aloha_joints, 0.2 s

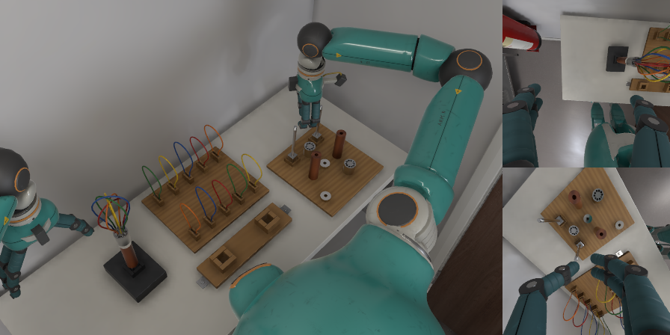R joints 87 100 -76 105 -76 84 61, 410 -439 207, 1 0 -100, -81 59 -1, 16, tips 0 -19 144, 12 14 145, -12 14 145. L joints 113 71 -71 103 -67 102 -31, 430 209 352, 2 1 -100, 0 -100 -1, 126, tips 0 75 145, 12 -74 147, -12 -74 147. Torso joints 472. Base. Camera -105 275 1155, 42 -43 -80, -72 -70 0
[1.976, 1.246, -1.239, 1.789, -1.165, 1.783, -0.535, 1.00, 0.000, 0.075, 0.145, 0.012, -0.074, 0.147, -0.012, -0.074, 0.147, 1.526, 1.742, -1.324, 1.835, -1.333, 1.460, 1.063, 0.13, 0.000, -0.019, 0.144, 0.012, 0.014, 0.145, -0.012, 0.014, 0.145, 0.472, 0.000, 0.000, 0.000]

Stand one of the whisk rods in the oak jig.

[1.977, 1.246, -1.239, 1.789, -1.165, 1.783, -0.535, 1.00, 0.000, 0.075, 0.145, 0.012, -0.074, 0.147, -0.012, -0.074, 0.147, 1.514, 1.715, -1.329, 1.809, -1.345, 1.445, 1.060, 0.17, 0.000, -0.021, 0.145, 0.012, 0.018, 0.146, -0.012, 0.018, 0.146, 0.472, 0.000, 0.000, 0.000]
